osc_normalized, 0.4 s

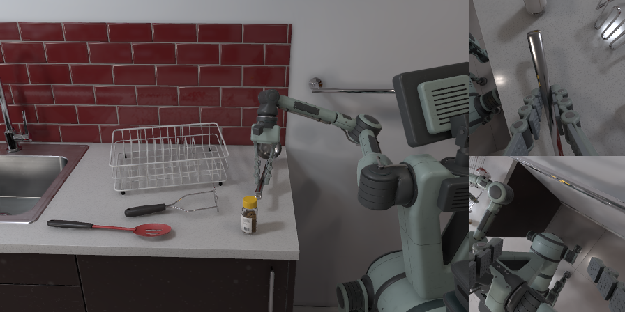R 346 -270 357, 14 52 -84, 17 -85 -50, 116. L 323 461 61, -40 14 -91, 32 95 0, 15. Camera -880 730 765, 88 -13 -45, -15 -99 0

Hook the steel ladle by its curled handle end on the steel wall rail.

[0.000, 0.000, 0.000, 0.000, 0.000, 0.000, -1.00, 0.005, 0.001, 0.063, 0.006, -0.006, -0.007, 1.00]
